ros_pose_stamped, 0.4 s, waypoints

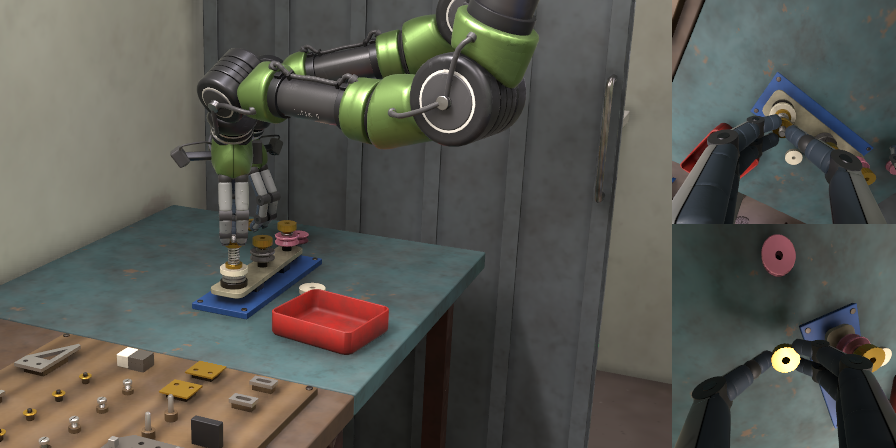R 649 -147 58, -16 5 -99, -95 28 17, 19, tips 0 -19 144, 12 17 144, -12 18 145. L 570 60 111, 0 0 -100, 52 -85 0, 5, tips 0 10 145, 12 -11 147, -12 -12 147. Base. Camera -99 1277 560, 37 -88 -30, -92 -39 2
right_pose: {position: {x: 0.6486, y: -0.1466, z: 0.0581}, orientation: {x: 0.598, y: -0.797, z: -0.069, w: 0.051}}
right_gripper: {position: 0.0189}
right_thumb: {thumb_x: 0.0000, thumb_y: -0.0187, thumb_z: 0.1436}
right_index: {index_x: 0.0115, index_y: 0.0170, index_z: 0.1443}
right_middle: {middle_x: -0.0115, middle_y: 0.0176, middle_z: 0.1449}
left_pose: {position: {x: 0.5695, y: 0.0602, z: 0.1110}, orientation: {x: 0.963, y: 0.271, z: 0.001, w: 0.001}}
left_gripper: {position: 0.0048}
left_thumb: {thumb_x: 0.0000, thumb_y: 0.0100, thumb_z: 0.1451}
left_index: {index_x: 0.0115, index_y: -0.0113, index_z: 0.1470}
left_middle: {middle_x: -0.0115, middle_y: -0.0124, middle_z: 0.1472}
base: {forward: 0.0000, left: 0.0000, turn_left: 0.000}

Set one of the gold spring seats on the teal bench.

right_pose: {position: {x: 0.6486, y: -0.1466, z: 0.0582}, orientation: {x: 0.598, y: -0.797, z: -0.069, w: 0.051}}
right_gripper: {position: 0.0034}
right_thumb: {thumb_x: 0.0000, thumb_y: 0.0071, thumb_z: 0.1312}
right_index: {index_x: 0.0115, index_y: -0.0039, index_z: 0.1344}
right_middle: {middle_x: -0.0115, middle_y: -0.0062, middle_z: 0.1331}
left_pose: {position: {x: 0.5713, y: 0.0813, z: 0.1464}, orientation: {x: 0.963, y: 0.271, z: 0.001, w: 0.001}}
left_gripper: {position: 0.0000}
left_thumb: {thumb_x: 0.0000, thumb_y: -0.0188, thumb_z: 0.1267}
left_index: {index_x: 0.0115, index_y: 0.0137, index_z: 0.1339}
left_middle: {middle_x: -0.0115, middle_y: 0.0137, middle_z: 0.1340}
base: {forward: 0.0001, left: 0.0001, turn_left: 0.000}
